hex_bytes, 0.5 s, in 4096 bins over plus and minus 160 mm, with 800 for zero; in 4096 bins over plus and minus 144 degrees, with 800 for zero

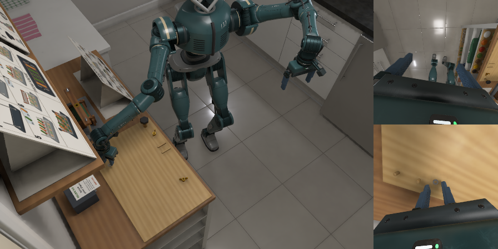R -361 1356 765, 0 100 0, 94 0 -34, 28. L 468 1012 952, 0 100 0, -94 0 -35, 110. Base. Camera 1403, 1 81 59, 100 -1 0

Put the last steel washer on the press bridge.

8008038AF8018027FDBCB800800800800800800000800800800
